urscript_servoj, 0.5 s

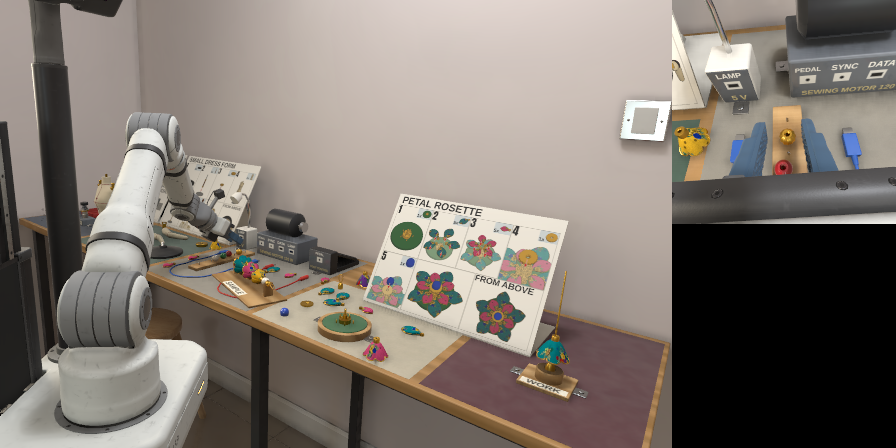R joints -95 48 82 -82 34 -70, 113 771 64, 49 64 -59, 79 -61 -1, 33. Torso joints 352. Base. Camera 385 -695 475, 3 97 -23, 100 -2 5
servoj([-1.6610, 0.8346, 1.4286, -1.4368, 0.5849, -1.2251])
rq_move(178)
set_torso([0.352])
set_base([0.000, 0.000, 0.0000])

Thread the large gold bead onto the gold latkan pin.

servoj([-1.6480, 0.8783, 1.4043, -1.4735, 0.5716, -1.1913])
set_base([0.000, 0.000, 0.0003])
